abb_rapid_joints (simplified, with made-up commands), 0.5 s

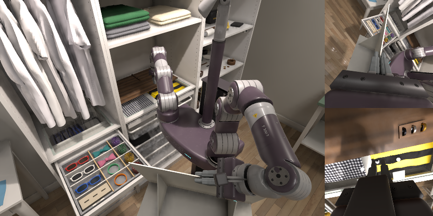R joints 119 49 10 65 0 50 -28, -196 -659 142, -5 -8 -100, -100 1 5, 15. L joints 50 -11 34 77 -138 -106 -88, 333 288 459, 23 -72 -65, -70 -59 41, 7. Torso joints 800. Base. Camera 589 459 959, -47 -62 -63, -78 62 -4
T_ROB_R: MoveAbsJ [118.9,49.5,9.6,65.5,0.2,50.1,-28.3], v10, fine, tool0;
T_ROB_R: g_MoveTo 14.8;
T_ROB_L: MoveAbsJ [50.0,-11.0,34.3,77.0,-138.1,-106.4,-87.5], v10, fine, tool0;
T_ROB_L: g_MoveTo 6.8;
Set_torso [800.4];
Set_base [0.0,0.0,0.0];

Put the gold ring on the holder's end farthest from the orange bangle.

T_ROB_R: MoveAbsJ [118.9,49.1,9.7,65.8,0.2,49.9,-28.3], v300, fine, tool0;
T_ROB_L: MoveAbsJ [50.0,-10.6,34.2,76.6,-138.0,-106.6,-87.4], v300, fine, tool0;
T_ROB_L: g_MoveTo 0.0;
Set_base [-94.1,-55.7,0.0];
